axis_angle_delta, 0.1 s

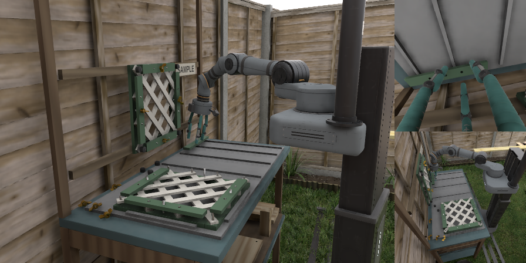R 731 -231 63, 19 5 -98, -67 73 -10, 65. Base. Camera -268 1095 476, 58 -78 -22, -80 -60 -1

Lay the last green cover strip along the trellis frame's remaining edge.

position: 0.1 0.1 -0.1; rotation: -0.29 -0.96 -0.03 0.3
base: 0.0 0.0 0.0
